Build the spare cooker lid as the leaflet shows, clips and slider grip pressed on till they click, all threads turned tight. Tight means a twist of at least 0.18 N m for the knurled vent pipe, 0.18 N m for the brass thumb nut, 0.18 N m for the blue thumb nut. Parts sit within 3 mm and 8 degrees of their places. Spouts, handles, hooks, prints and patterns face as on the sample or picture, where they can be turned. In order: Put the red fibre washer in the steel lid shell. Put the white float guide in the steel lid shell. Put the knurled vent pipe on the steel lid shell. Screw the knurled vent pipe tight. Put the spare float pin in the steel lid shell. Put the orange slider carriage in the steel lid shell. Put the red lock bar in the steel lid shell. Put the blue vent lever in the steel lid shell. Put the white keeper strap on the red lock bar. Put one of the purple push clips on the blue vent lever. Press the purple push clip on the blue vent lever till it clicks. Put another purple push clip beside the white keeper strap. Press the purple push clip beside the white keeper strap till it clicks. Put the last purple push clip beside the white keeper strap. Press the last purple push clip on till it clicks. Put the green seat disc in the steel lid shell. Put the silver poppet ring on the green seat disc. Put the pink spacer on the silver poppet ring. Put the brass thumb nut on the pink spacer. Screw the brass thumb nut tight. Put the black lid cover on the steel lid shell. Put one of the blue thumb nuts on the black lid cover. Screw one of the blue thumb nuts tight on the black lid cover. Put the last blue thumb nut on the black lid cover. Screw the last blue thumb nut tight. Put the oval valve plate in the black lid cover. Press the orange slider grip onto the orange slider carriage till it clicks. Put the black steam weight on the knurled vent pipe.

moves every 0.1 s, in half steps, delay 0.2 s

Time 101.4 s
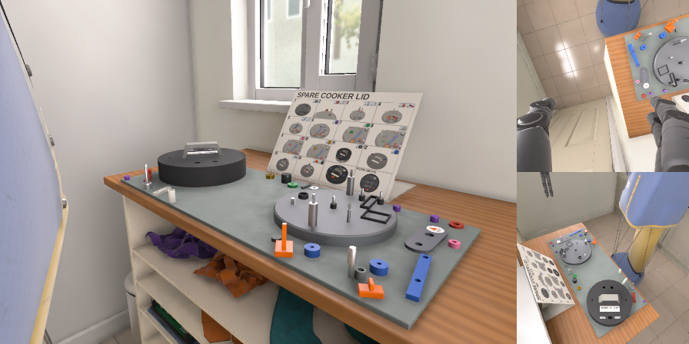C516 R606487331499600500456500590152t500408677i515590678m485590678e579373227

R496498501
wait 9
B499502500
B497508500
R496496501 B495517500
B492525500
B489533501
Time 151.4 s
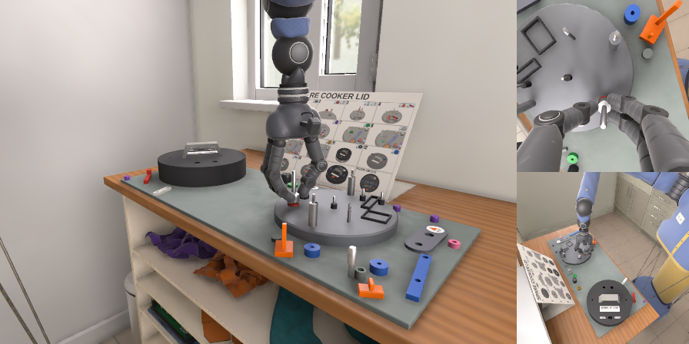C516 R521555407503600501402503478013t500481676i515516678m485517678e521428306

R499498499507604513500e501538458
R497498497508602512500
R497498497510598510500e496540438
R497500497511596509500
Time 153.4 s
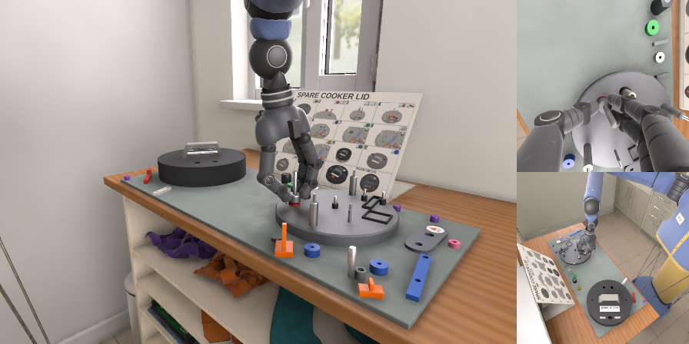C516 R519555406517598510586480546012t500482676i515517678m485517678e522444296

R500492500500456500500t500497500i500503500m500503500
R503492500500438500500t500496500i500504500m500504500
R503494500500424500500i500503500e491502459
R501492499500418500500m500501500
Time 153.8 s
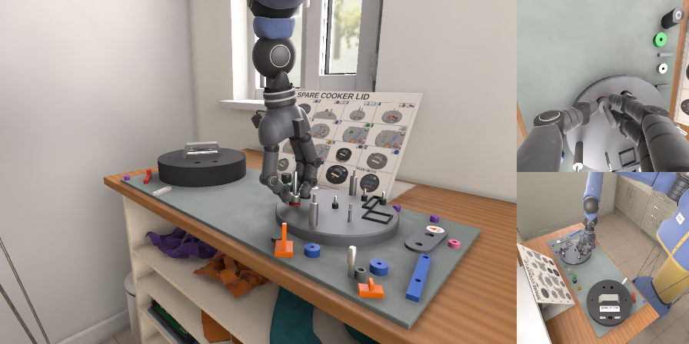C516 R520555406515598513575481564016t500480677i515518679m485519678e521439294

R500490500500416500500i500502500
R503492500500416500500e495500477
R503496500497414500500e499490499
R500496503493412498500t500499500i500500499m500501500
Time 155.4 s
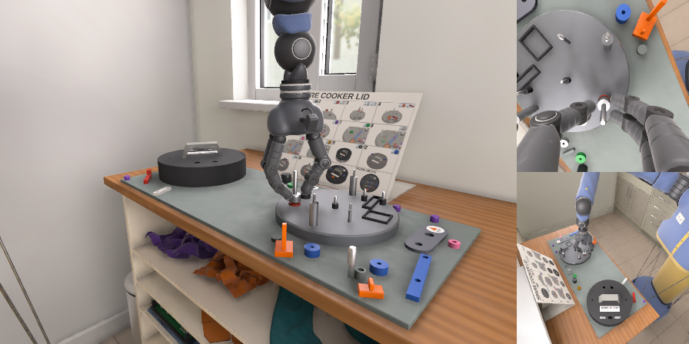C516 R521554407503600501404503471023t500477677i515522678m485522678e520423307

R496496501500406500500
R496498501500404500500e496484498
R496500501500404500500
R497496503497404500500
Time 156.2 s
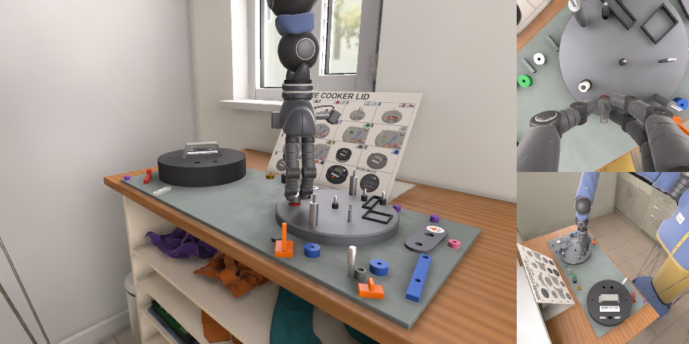C516 R521554407499600502516502401023t500477677i515522678m485522678e518415311

R493500501489394488500e487464548
R493504498489394486500
R492508497492396486500
R494506497496410487500e493486501
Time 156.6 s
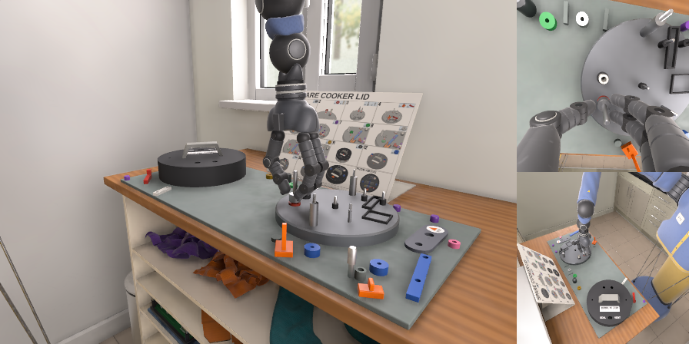C516 R520554408506600496581493442023t500477677i515522678m485522678e515406321

R497502497499448493500
hold
hold
hold
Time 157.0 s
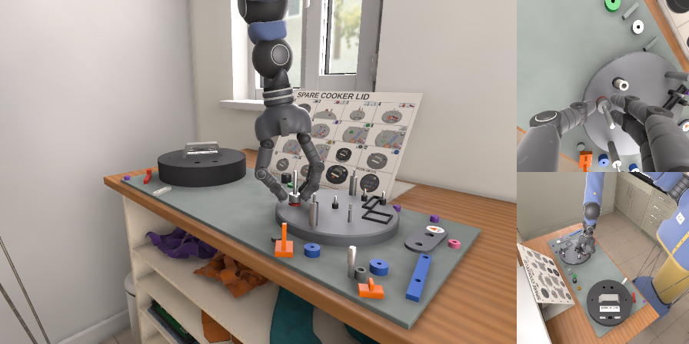C516 R520556407516599500599484500023t500477677i515522678m485522678e513402323

R497496503500524503500t500505500i500496500m500495500e519546479
R498496504503550506500e532584467
R501500501504578510500t500505500i500496500
R501498501505598514500t500501500i500496500m500501500
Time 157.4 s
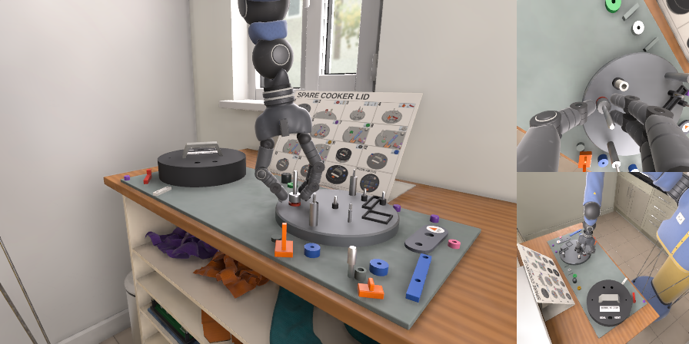C516 R520555407516599499599484494022t500477677i515521678m485522678e515405322

R503496503508608514500i500496501m500501500
R501498501511610512500t500503499i500499500m500498499
R500498500513606507500t500507497i500498498m500494498
R497498497511600506500t500511496i500496497m500491497e507540452
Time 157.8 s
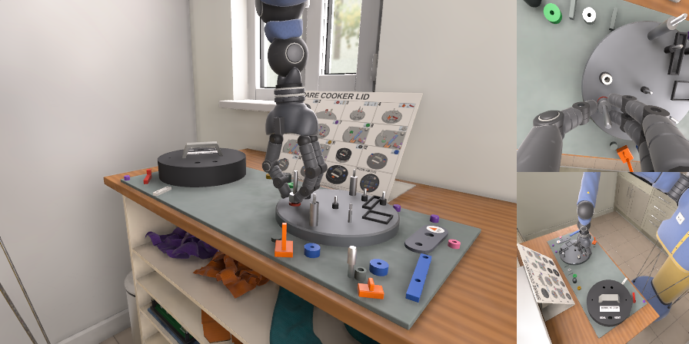C516 R520555408504600496573494432017t500480677i515517678m485520678e519417316

R497498497508598503500i500495497
R497498500506598500500
R499498501503594500500i500495499e503524486
R499498501501590499500m500492498
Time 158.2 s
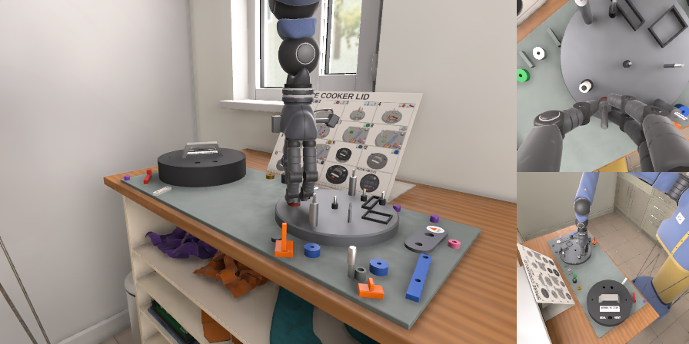C516 R521555407500600503505503400013t500482676i515516677m485519678e520425306

R497498503500586500500e501502504
R497498500500588500500
R497498500500592500500e503508506
R497500500500594500500
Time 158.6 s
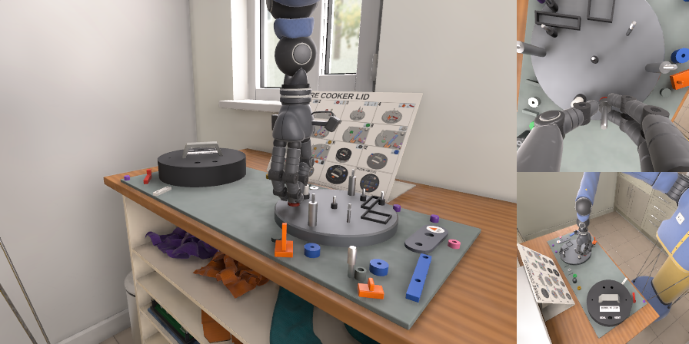C516 R521555407502600504441504419013t500482676i515516677m485519678e521428305

R499498501500596503500
R499498501498598507500e506526500
R500500500500600511500
R499498499502602514500e502530479
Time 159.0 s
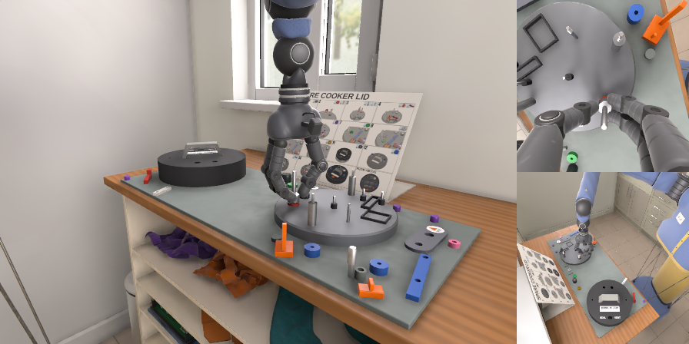C516 R521555407503600501403503476013t500482676i515516677m485519678e522431305

R499500496505602514500
R497500497508602512500
R497500497510600510500m500490497e496540440
R497500497511598509500
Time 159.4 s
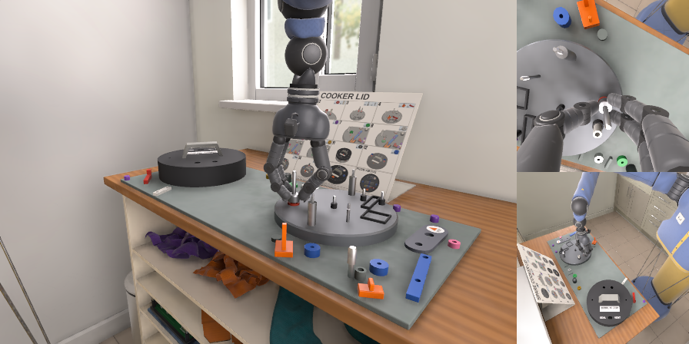C516 R521556407495600503413494550013t500482676i515516677m485519678e522437301

R496498498513596507500e490536437
R493500498511592503500
R494498500508590500500
R493498501506588500500e498518486
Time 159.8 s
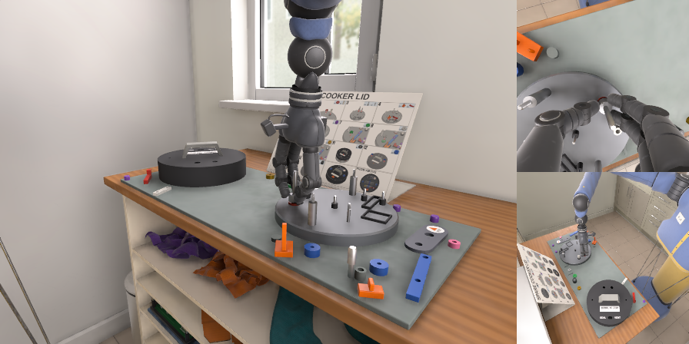C516 R521556406495599515470484594012t500483676i515516678m485519679e521444289

R491500503503586500500
R493500504500584500500e505500520
R494498503500584500500e506496530
R494498503500584500500
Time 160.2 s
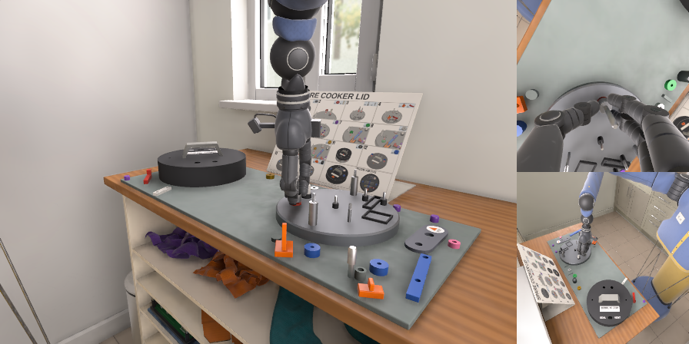C516 R520556406507598519534480592012t500483676i515516678m485519679e520448286

R496498504500584500500
R496498504500556500500
R496498501499522499500
R497498500499504499500
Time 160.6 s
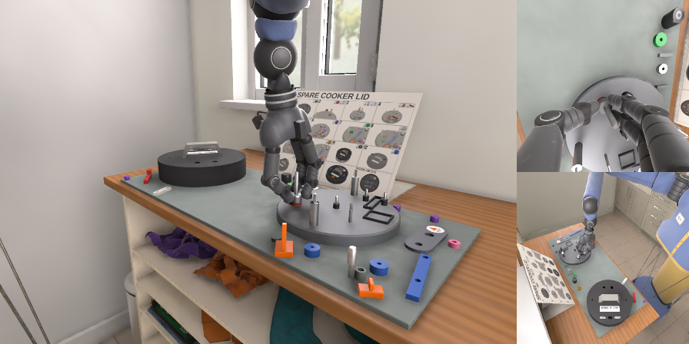C516 R520556407516598511582480554012t500483676i515516678m485519679e522447294

hold
Rt500505498m500491496
R499498501500494500500t500502499i500498499m500496498e499492493
R500498500500486500500t500499500i500501500m500501500e497484489
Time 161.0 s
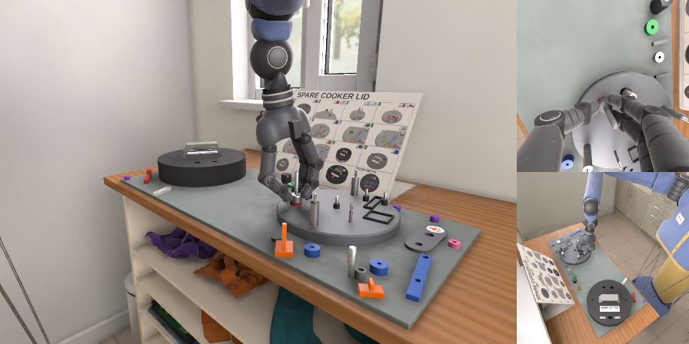C516 R520556407517598509587480546012t500483676i515516678m485519679e523447296

R500496500500472500500t500498500i500502500m500502500e493470484
R500494500500460500500t500498500i500503500m500504500
R501492499500442500500t500498500i500503500e491494462
R504490499500426500500m500503500e491500456
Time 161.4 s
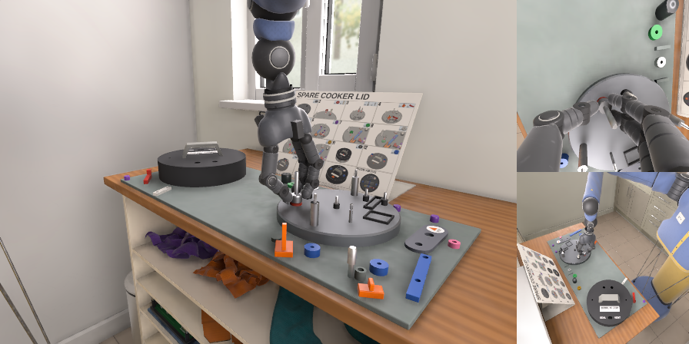C516 R520556407516598511581480556015t500481676i515517678m485520679e522442295

R504492499500418500500t500499499e491500459
R503494500500416500500i500501500e492500466
R503494500500416500500
R501492501499414499500
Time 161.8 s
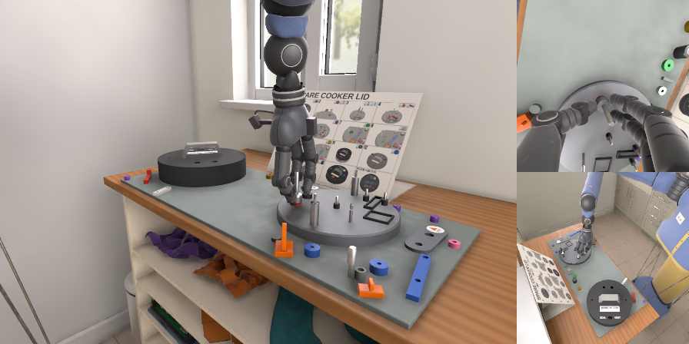C516 R521555406509598517543481588020t500479676i515520678m485523678e520441288

R503494503493410498500t500500501e504484518
R501496504490406498500t500499501i500501500m500499500
R500498506487404495500t500498501e508470558
R498498504489402491500
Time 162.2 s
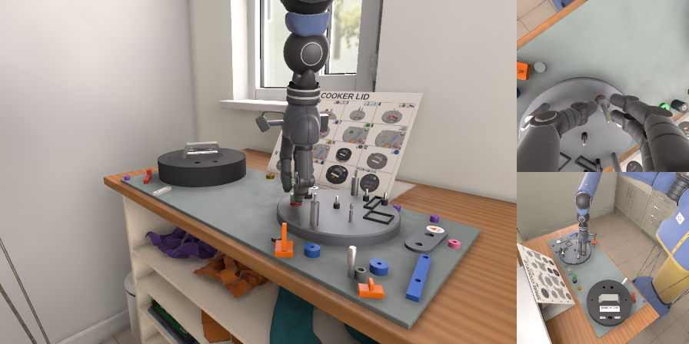C516 R522554406497598517480482596021t500479675i515521678m485524679e520439288

R498494504489402488500e503458561
R497496503490400487500
R496496504493398484500
R494498503496396484500e496468534
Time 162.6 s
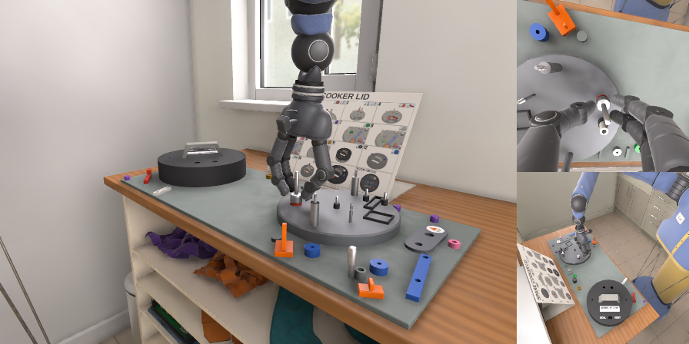C516 R522554407493600505420492559023t500477676i515522678m485523678e521431300

R496496501499400487500e497482514
R496496504500406492500
R497498500500410494500
R499496501500410497500
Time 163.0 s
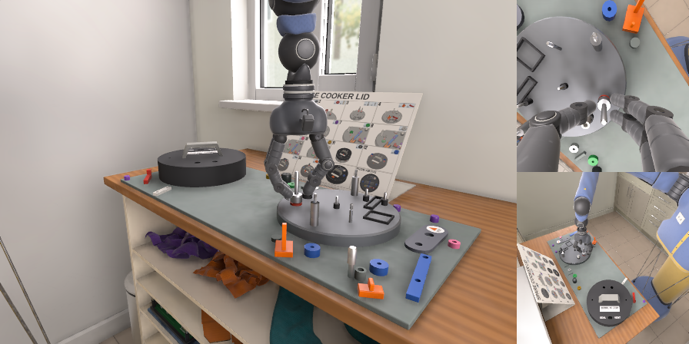C516 R522554407502600501401502487023t500477676i515522678m485523678e520424307

R497496503500408500500
R496498504500406500500e496486498
R496498501500406500500
R496496501500406500500
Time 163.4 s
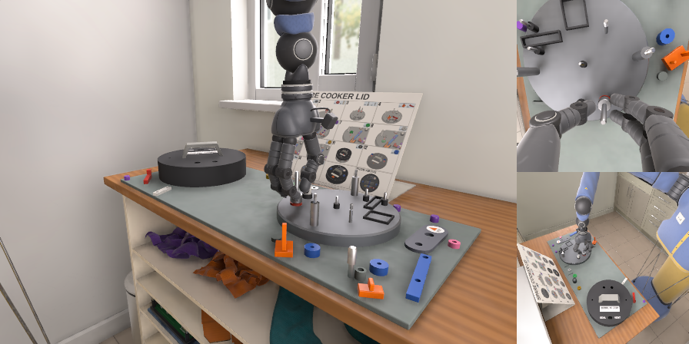C516 R522554407503600503432504427023t500477676i515522678m485523678e520423306

R497496500497404500500e497484511
R496498501494402500500
R496498504492402497500e493468542
R494498503489398494500
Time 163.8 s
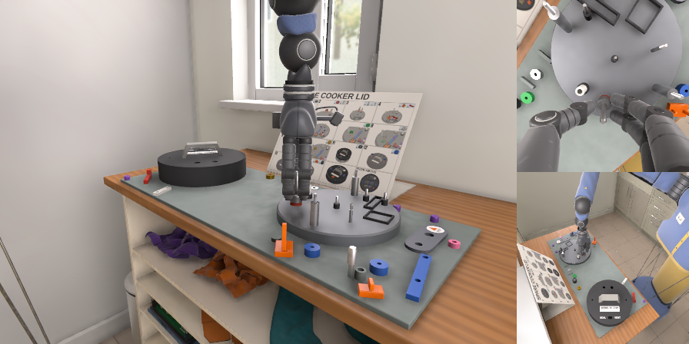C516 R522554408500600503496503400023t500477676i515522678m485523678e519418308

R494496503489396491500
R493500501489394488500
R492504500489394486500e488468539
R494506497492396486500
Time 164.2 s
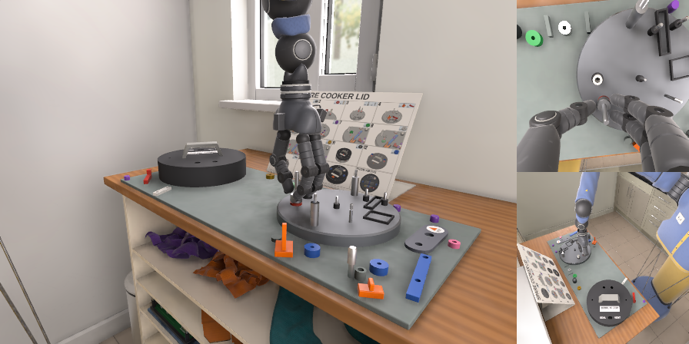C516 R521554408503600497566496425023t500477676i515522678m485523678e517411317

R494506497496406487500
R494504497497444491500
R497500500500482497500
R497496503500498500500
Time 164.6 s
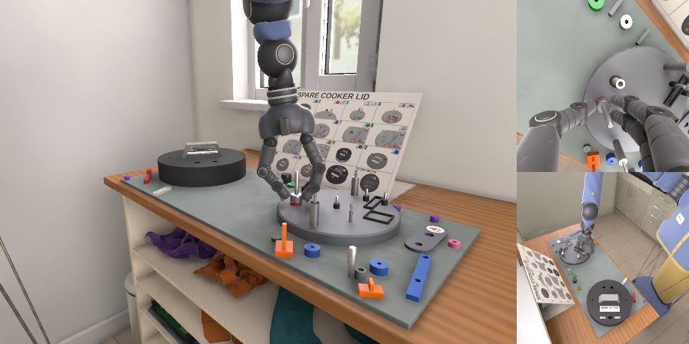C516 R521556407515599499598484491023t500477676i515522678m485523678e515405322

hold
hold
R497498500500504500500m500498499
R499498501500524503500t500504500i500496500m500494499e516536485
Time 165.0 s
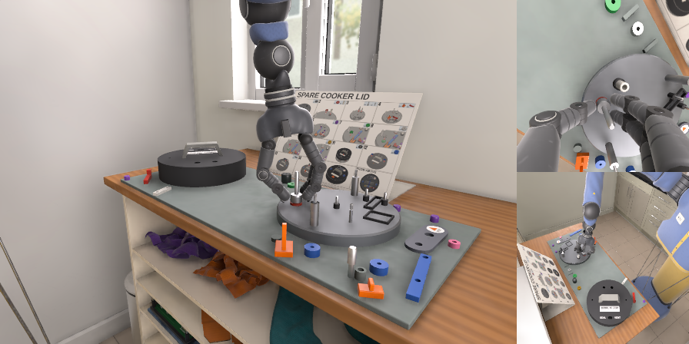C516 R521556407517599500599483500023t500477676i515522678m485523678e514405322

R500498503501548507500
R501500501504576510500i500496500m500495500
R501496504505598511500t500499500i500495500m500496500
R500498503510608513500t500501500i500499500m500501500
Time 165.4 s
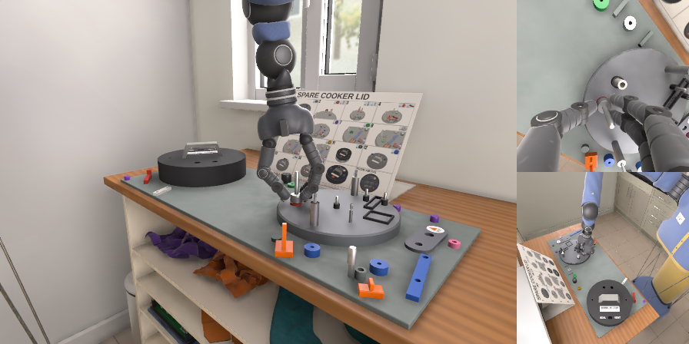C516 R521556407514599497597486482017t500479676i515519678m485519678e516409320

R500498500511608512500t500505498i500497499m500498499e513544455
R500498497511604509500t500509497i500496498m500495498
R499496499513600505500t500510497i500495498m500493498
R499498499511600503500t500510497i500495498e505534456
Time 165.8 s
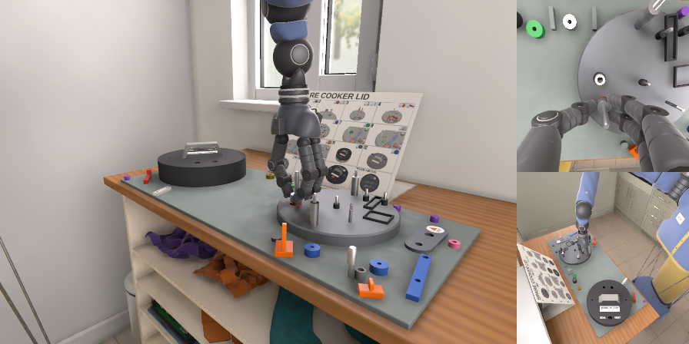C516 R521556408502600498558497418016t500479677i515517678m485518678e519418315

R500498500506598500500i500494498
R499498501503596500500m500494498
R499498501501594499500
R497498500500594500500e504520496
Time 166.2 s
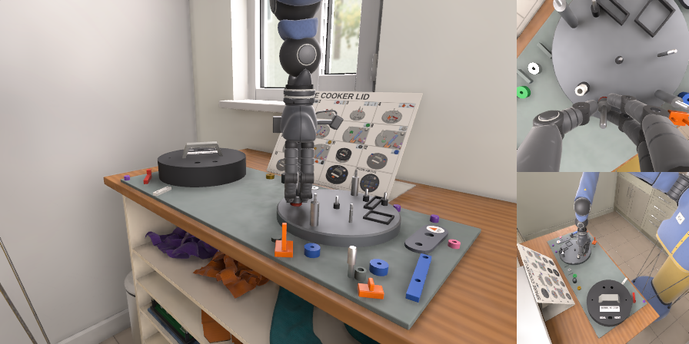C516 R522556407501600504487504401013t500481676i515516677m485517678e520424306

R497498500500592500500e503510503
R497498500500588500500e501500507
R497498500500586500500
R497498500500590503500e504516504
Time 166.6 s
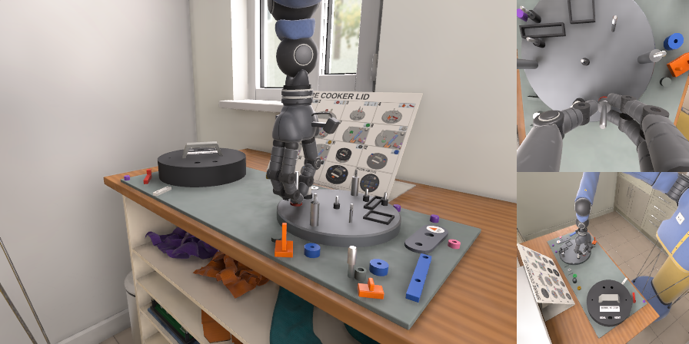C516 R522556407503600503426504433013t500481676i515516677m485517678e521428306

R499498501498596507500
R500498500500600511500
R499498499502604514500e504534475
R497498497505604514500
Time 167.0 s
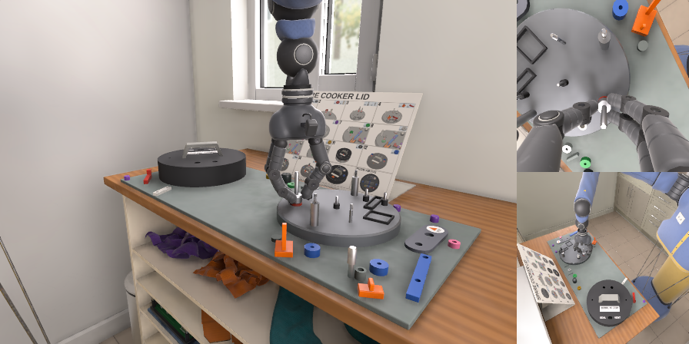C516 R522556407501600500400501495013t500481676i515516677m485517678e522430307

R497498497508602512500
R497500497510598510500e496540438
R494500497511596509500
R494498497513596507500
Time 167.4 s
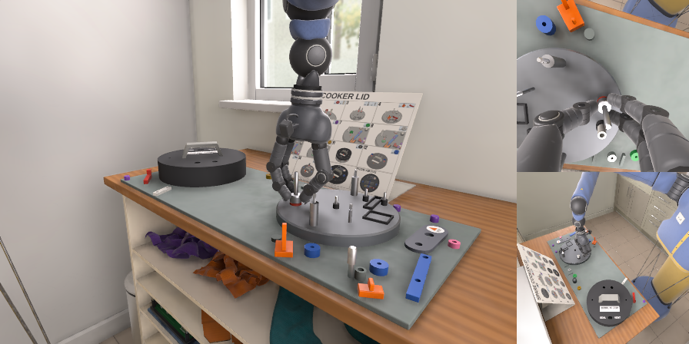C516 R522556407494600506425491566013t500481676i515516678m485517678e522437299

R493500498511592503500e492532447
R493500501508590500500
R494498503506588500500
R494498503503586500500e501508501
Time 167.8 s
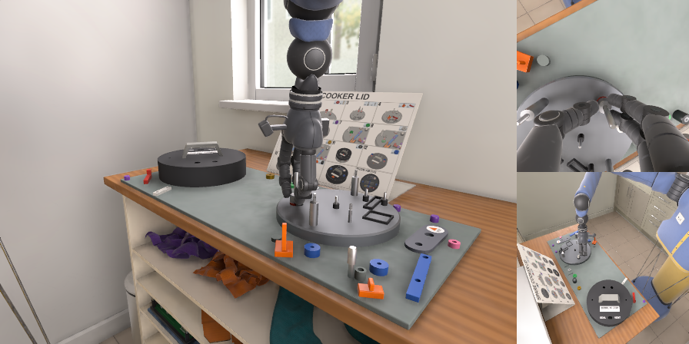C516 R522556406497598518486482597013t500482676i515517678m485518678e520444287

R494498503501586499500
R493498504500586500500m500492497
R493500504500584500500e509498538
R494498503500582500500
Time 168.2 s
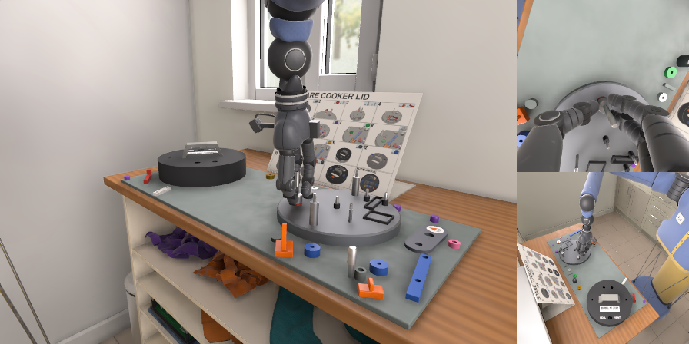C516 R521556406510598518548480585012t500482676i515517678m485518678e521446288

R494498503500556500500
R497500503499522499500
R497498500499504499500
hold
